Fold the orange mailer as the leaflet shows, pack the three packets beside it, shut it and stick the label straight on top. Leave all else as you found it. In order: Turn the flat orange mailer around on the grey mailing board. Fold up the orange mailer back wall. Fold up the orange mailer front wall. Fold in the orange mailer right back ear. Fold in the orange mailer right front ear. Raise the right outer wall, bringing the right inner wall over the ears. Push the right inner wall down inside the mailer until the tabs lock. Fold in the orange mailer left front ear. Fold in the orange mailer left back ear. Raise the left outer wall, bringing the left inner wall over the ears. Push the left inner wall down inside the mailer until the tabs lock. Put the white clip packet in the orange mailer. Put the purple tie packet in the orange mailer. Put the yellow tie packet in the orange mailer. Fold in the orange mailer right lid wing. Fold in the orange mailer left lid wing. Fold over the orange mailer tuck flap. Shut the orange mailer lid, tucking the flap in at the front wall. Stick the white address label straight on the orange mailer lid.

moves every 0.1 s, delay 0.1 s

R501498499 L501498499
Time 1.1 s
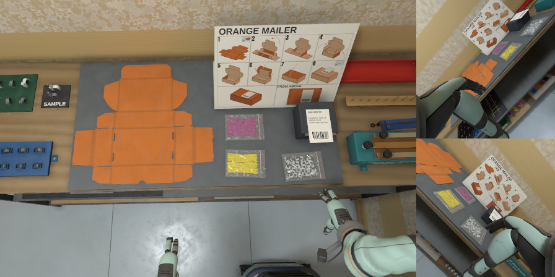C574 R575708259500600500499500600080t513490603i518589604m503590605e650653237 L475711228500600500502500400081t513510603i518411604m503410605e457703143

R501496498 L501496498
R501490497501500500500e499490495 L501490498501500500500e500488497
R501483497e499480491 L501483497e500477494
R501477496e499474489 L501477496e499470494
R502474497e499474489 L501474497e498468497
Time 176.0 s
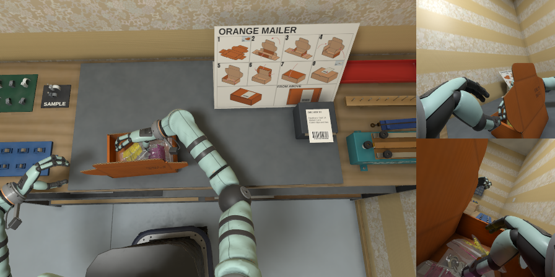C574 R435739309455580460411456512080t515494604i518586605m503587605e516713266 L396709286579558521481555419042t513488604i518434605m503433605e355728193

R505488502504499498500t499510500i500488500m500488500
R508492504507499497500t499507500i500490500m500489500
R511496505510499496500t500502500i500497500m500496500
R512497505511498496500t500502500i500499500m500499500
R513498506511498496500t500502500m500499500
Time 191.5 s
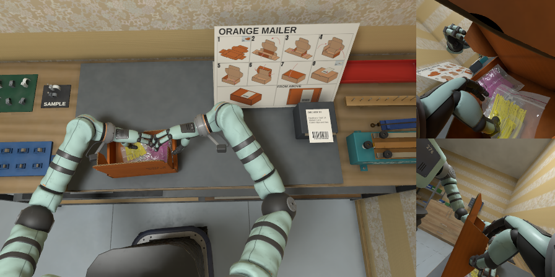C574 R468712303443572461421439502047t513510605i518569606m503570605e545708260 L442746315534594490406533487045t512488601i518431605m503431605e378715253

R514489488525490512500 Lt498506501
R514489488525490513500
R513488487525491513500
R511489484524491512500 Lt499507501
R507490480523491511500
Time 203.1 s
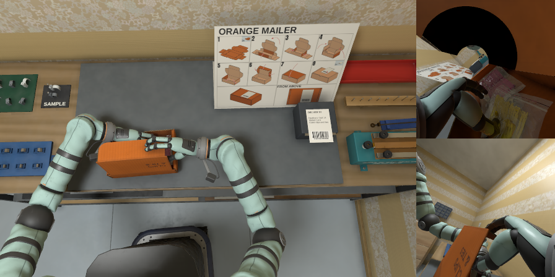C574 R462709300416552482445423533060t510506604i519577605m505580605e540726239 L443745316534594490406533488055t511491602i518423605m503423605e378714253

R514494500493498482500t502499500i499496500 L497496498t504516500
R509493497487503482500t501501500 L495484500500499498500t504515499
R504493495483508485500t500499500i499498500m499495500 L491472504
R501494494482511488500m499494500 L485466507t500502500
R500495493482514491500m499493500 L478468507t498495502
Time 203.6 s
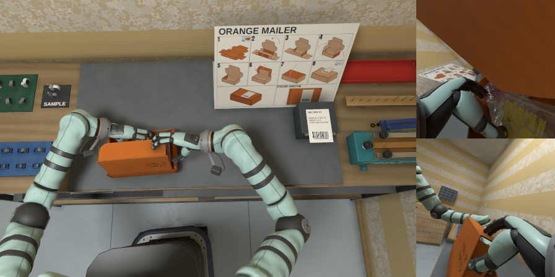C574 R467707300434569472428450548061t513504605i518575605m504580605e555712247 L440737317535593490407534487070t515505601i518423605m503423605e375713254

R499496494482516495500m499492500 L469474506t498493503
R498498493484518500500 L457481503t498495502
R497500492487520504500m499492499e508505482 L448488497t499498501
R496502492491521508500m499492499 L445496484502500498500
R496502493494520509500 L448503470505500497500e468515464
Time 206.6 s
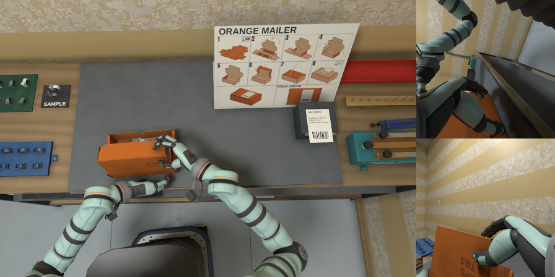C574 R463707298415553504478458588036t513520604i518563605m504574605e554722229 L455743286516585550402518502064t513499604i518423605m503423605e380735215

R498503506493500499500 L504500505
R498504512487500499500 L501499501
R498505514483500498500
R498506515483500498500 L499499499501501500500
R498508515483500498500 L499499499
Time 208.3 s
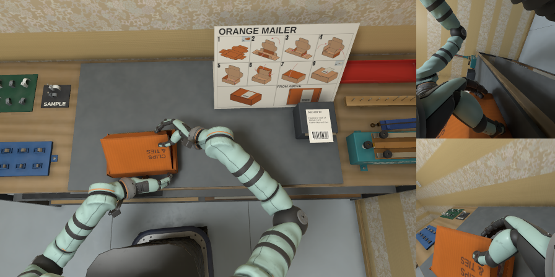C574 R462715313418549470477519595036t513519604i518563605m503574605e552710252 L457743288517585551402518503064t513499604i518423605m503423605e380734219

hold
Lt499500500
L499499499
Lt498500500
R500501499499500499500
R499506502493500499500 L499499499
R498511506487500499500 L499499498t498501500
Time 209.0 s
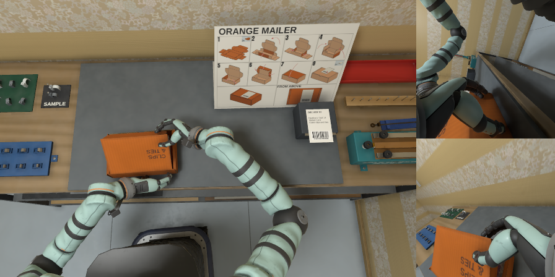C574 R462716313418549470477521595036t513519604i518563605m503574605e552710252 L456743288517585551402518503063t513498604i518423605m503423605e379734219

R498514507484500498500
R499514507483500498500
R499514506483500498500
R499515505483500498500
R499515505484500498500 Lt498501500
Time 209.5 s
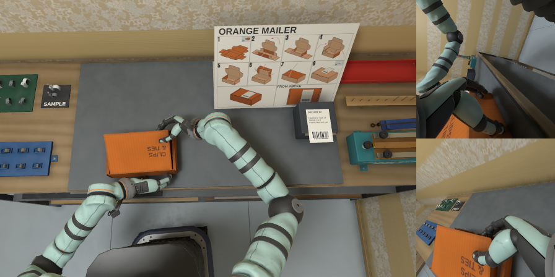C574 R461723318419539457478548585036t513519604i518563605m503574605e549706259 L456743288517585551402518503063t513499604i518423605m503423605e379734219

R499514504485499498500
R499508501490500499500
Rt500506499i499494499m499498500
Rt500509499 L499499500
Rt500510498i499494499
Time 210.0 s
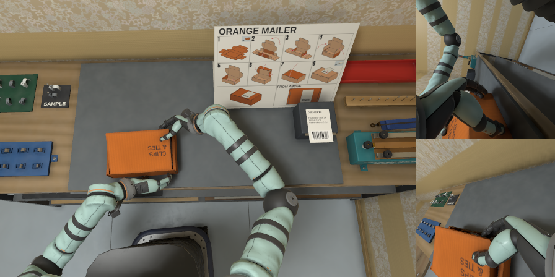C574 R461727320419532451479562575034t513518604i518561605m505570605e545704263 L456743287517585551402518503064t513499605i518423605m503423605e379734219

Rt500511498i500493499m498499501
Rt500512498i500492499
Rt500513497i500492498m498499500
Rt500514497i499491498m498498500
R499502498501499499500t500510498i499493499m499498500 Lt497501500
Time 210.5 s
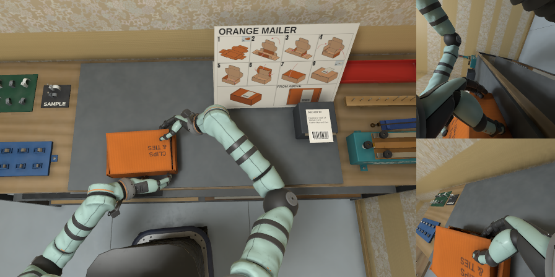C574 R461727320419532451479562576031t513520604i518560605m505569605e545704263 L456743287517585551402518503063t513499605i518423605m503423605e379734219

R499499499511499496500t500503499i500498500m499500500e501505495
R499495500522500494500t500499500i500501500m500502500
R499493501526500493500t500498500i500501500m501503500
R499493502527500493500t499498500i500501500m501502500
R499495502528500493500m500501500 Lt498500499
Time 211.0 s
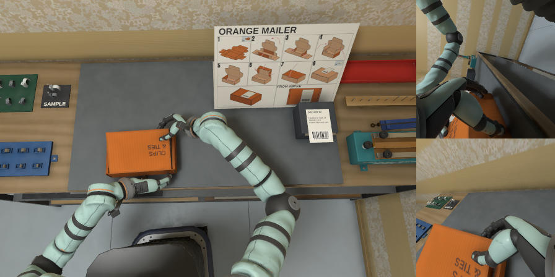C574 R461726321423554465483536592036t514518604i518561606m505570605e547706260 L456743288517585551402518503064t512500605i518423605m503423605e379734219

R498497503527500493500t499500500m500499500 Lt499500499
R498503505525501494500m500497500 Lt500500499
R499508505521501495500m500496500 Lt502500500
R499510504512500497500m500495500
R500511503505500498500t498503500
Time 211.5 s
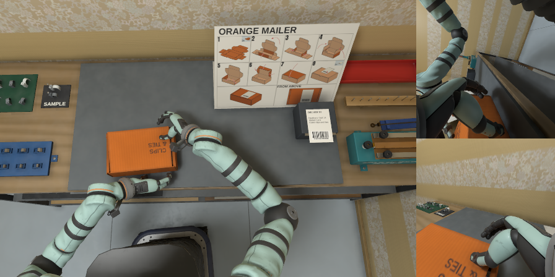C574 R460728324430571493485495599037t515515604i518562606m505568605e547713254 L456743288517585551402518503064t512500604i518423605m503423605e379734219

R500512502t497503500
R500510501501500500500t497503499 L499496498
R500505500 L496485493
R500501500t496503499 L491474489
R502493501t495503500 L479470492
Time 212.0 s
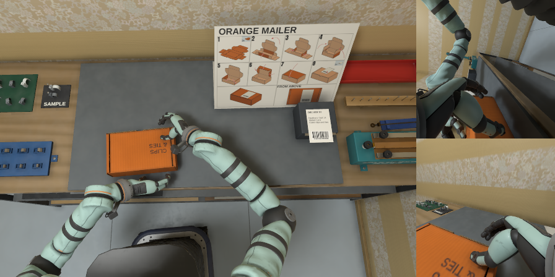C574 R461732325431572495485493599035t516516604i518562606m505565605e546715252 L455739286517585551402518503064t512500604i518423605m503423605e379734219

R506484500t494503500 L469470497e476492506
R513476498t498498500i500503500m499500500 L462471499e471489506
R520472496t501496500m499501500 L460471499e466486506
R525471494t502495501 L459472500e464483506
R524474494 L463474500e468482505
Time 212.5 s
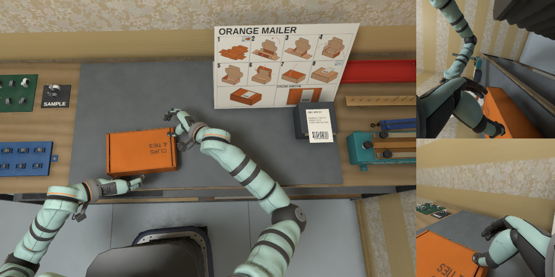C574 R468722325431572495485492599036t512516604i518565606m505565605e552710253 L436723284517585551402518503064t512500604i518423605m503423605e365729222

R514485497t501498500m499500500 L478484500
hold
hold
R500498499
hold
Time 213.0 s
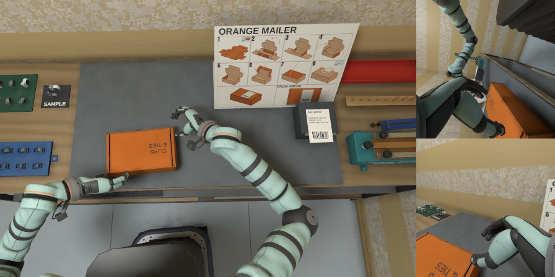C574 R473717324431572495485493599039t513513604i518565606m504566605e558705252 L428718285517585551402518503064t512500604i518423605m503423605e356724223

hold
hold
hold
hold
hold
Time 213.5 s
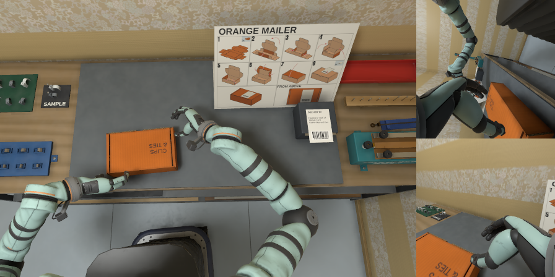C574 R473717324431572495485493599039t513513604i518565606m504566605e558705252 L428718285517585551402518503064t512500604i518423605m503423605e356724223

hold
hold
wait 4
R515498497505489495500t500503500i500496499m500497500e510490499 L488497508492502491500t500495500i500504500m500504500
R530497496510479490500t500505500m500496500e519480497 L476495517485504481500t500493500i500506500m500505500
R535496496511475489500t500501500i500499500m500498500e519478497 L471494520483505478500m500505500
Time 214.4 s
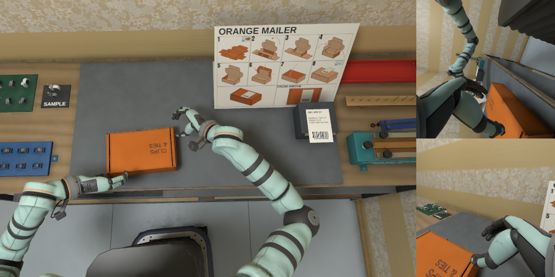C574 R476717323434574493478490597038t513514604i518564605m504565605e560703251 L427718286522586546403523503062t512499604i518424605m503423605e354723223

R535495495511474489500t500504500i500498500e514482498 L471494521483505478500t500498500i500501500m500502500
R535495494511474489500t500501500i500499500m500499500e509487499 L471494521483505478500t500495500i500503500m500502500
R535496494511474488500t500502500 L473495519484505479500t500497500i500502500m500502500
R535497494512475488500t500506499i500496500m500497500 L484496510491503487500t500496500i500503500m500501500
R535496494512475488500t500501500i500501500m500501500 Lt500500501i500501500m500502500
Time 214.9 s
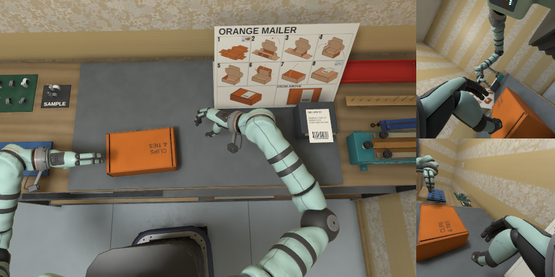C574 R496716321457589484433481572031t513517604i518561605m504562605e567694250 L412716297560578514421561498049t512491604i518430605m503429605e349718227

R535496493511474488500t500504500i500498500m500499500 Lt500501500
R535496493511474488500t500498500i500501500 L501498498500500500500t500501500
R535497493511474488500t500498500
R535498493511475488500 L500499500
R535497493511475487500
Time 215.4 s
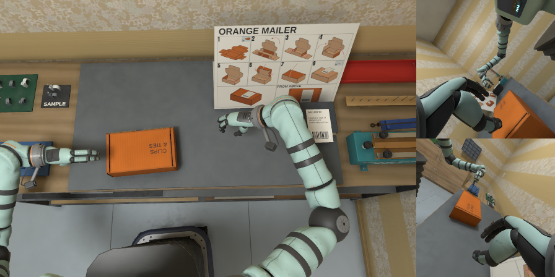C574 R516715318484598491405487528028t513519604i518560605m504560605e570687251 L411715297563576512423564497048t512491604i518431605m503430605e349718227

R536497493511474487500
R536497492511474488500
R535498492511475488500
R535498492511475487500
R536498492511475487500
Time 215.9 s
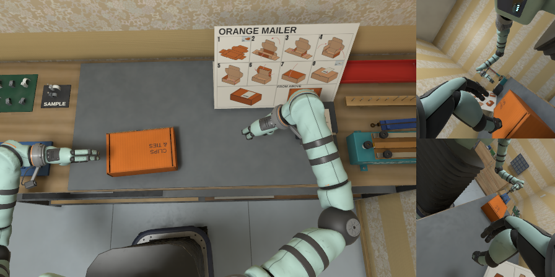C574 R536714315505599511402507479029t513518604i518560605m504560605e574681249 L411715298563576512423564497048t512491604i518431605m503430605e349718227

R536498492511475487500
R537498492512475487500
R537498491512475488500e507502486
R537498491511474487500e506506485
R537499492511475487500
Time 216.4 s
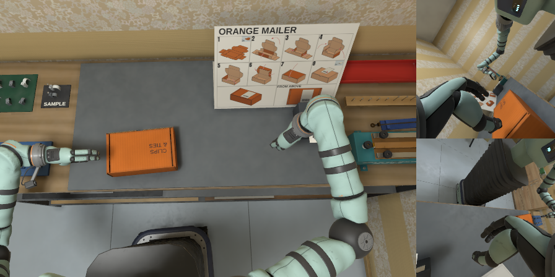C574 R557713312514591539427536442029t513518604i518560605m504560605e578679242 L411715298563576512423564497048t512491604i518431605m503430605e349718227

R537499492511475488500
R537498492511475487500
R537499492512475487500
R537501493512475488500e494530484
R536507495511477488500
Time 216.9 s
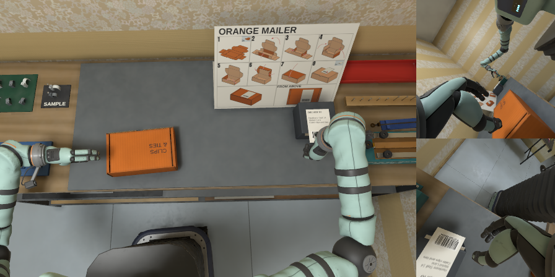C574 R577713309508577563471563428029t513518604i518560605m504560605e581685231 L411715298563576512423564497048t512491604i518431605m503430605e349718227

R528525498509483490500
R518540502505489493500
R509529502502495496500
hold
R499500498
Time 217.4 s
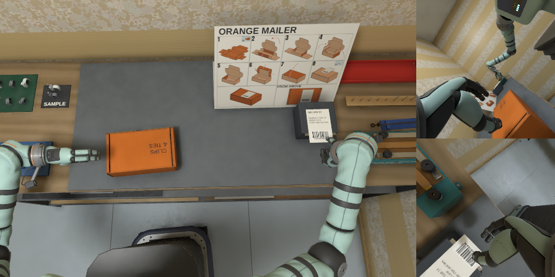C574 R590725310497567574501574433029t513518604i518560605m504560605e572704228 L411715298563576512423564497048t512491604i518431605m503430605e349718227

hold
hold
hold
R499502504
R498505508
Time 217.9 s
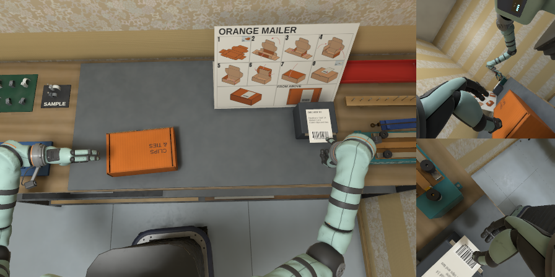C574 R590726310498567574501574433029t513518604i518560605m504560605e571705228 L411715298563576512423564497048t512491604i518431605m503430605e349718227

R498506509e491507511
R498506508
R499506508500501499500
R499505507
R499502504
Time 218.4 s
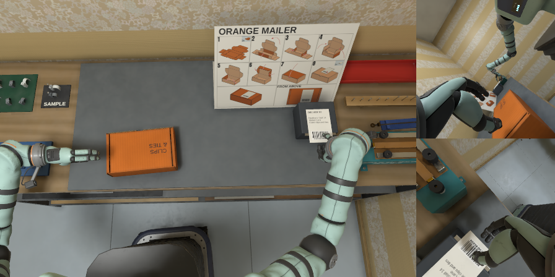C574 R589730315498567574501574433029t513518604i518560605m504560605e568707233 L411715298563576512423564497048t512491604i518431605m503430605e349718227

hold
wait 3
Rt500502500i500498500m500498500
Rt500504500i500496500m500496500
hold
Rt500504500i500496500m500496500
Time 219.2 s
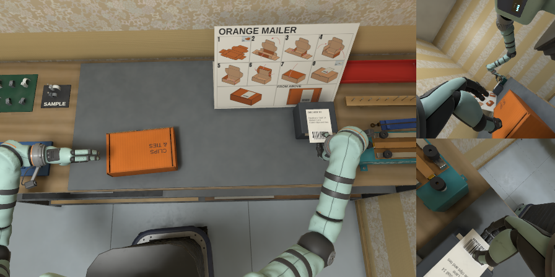C574 R589731316499567574501574433024t513521604i518558605m504558605e567708234 L411715298563576512423564497048t512491604i518431605m503430605e349718227

Ri500496500m500496500
Rt500503500i500496500m500496500
Rt500503500i500496500m500496500
Rt500503500i500496500m500496500
Rt500503500i500496500m500496500
Rt499503500i500496500m500496500
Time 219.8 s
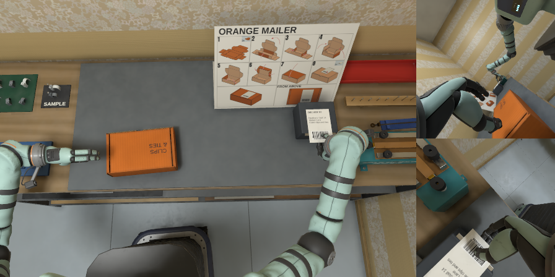C574 R589731316499567574501574433013t513526604i518551605m504551605e567708234 L411715298563576512423564497048t512491604i518431605m503430605e349718227

Rt499504500i500496500m500496500
Rt500504500i500495500m500496500
Rt500504500i500495500m500496500
Rt500504500i500495500m500496500
Rt500501500i500498499m500501500
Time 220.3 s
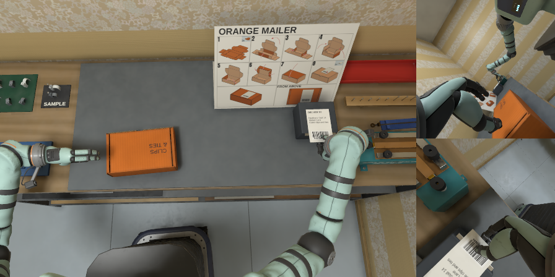C574 R589731316499567574501574433002t513530604i518546606m504545605e567708234 L411715298563576512423564497048t512491604i518431605m503430605e349718227

Rt501505498i499496498m500500499
Rt501510496i499494497m500499499
Rt501511496m500498499
Ri499494498m500497499
Rm500498499
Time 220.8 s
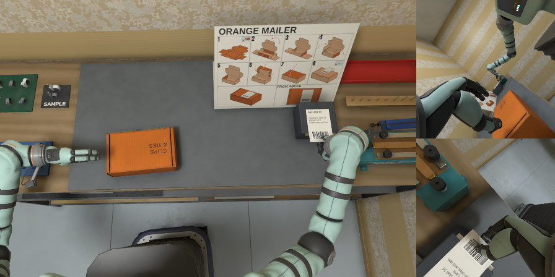C574 R589731316499567574501574433000t513532604i518544605m504544604e567707234 L411715298563576512423564497048t512491604i518431605m503430605e349718227

hold
hold
R499491500i500495498
R499484500
R499480501m500498499
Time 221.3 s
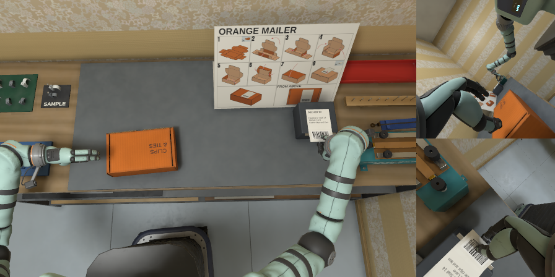C574 R589730316499567574501574433000t513533604i517542605m504544604e568707235 L411715298563576512423564497048t512491604i518431605m503430605e349718227

R499477501
R499474502
R500473503e505485509
R500471505
R497467506501501500500
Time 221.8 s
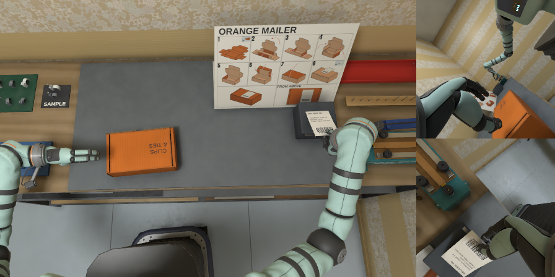C574 R589718318499567574501574433000t513534603i517542605m503543604e571700237 L411715297563576512423564497048t512491604i518431605m503430605e349718227

R488467504501506501500
R477470502500512501500
R462480500500520501500
R450491498500527501500e504484505
R444497497500530501500e501484511
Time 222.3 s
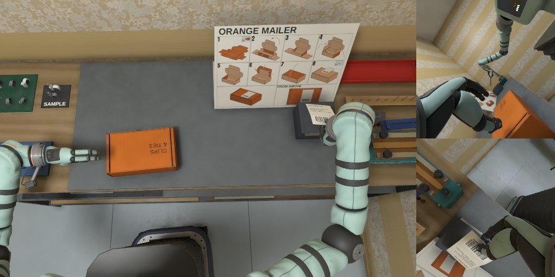C574 R580703320513567573488574434000t513534603i517542605m503543604e577687239 L411715298563576512423564497048t512491604i518431605m503430605e349718227

R443499498500530502500e498480518
R444499498500530502500e493480524
R445499497500530502500t500508497m500497498e488481529
R445499497500530502500e483484533
R444499498500530502500e478486536
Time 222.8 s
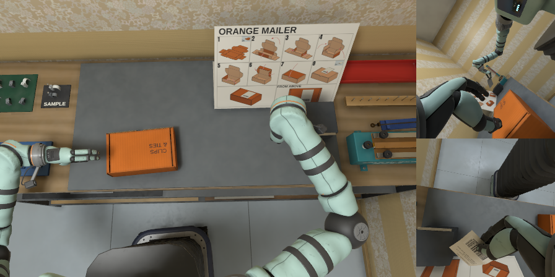C574 R551703319550567555453574452000t513534603i517542605m503543604e575676250 L411715298563576512423564497048t512491604i518431605m503430605e349718227

R444499499500530502500e474486537
R445498500500530502500e471486536
R446498500500530502500e467487535
R445498499501531502500e465488532
R446499498501531501500e463488529
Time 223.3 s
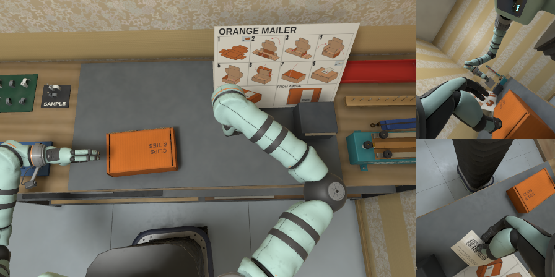C574 R522703317571568518433573485000t513534603i517542605m503543604e560668269 L411715298563576512423564497048t512491604i518431605m503430605e349718227

R447499499500530501500e462489526
R447499499500530502500e461490523
R448499499501530502500e461491519
R449498499501530502500e461491516
R450499498501530502500e461492514
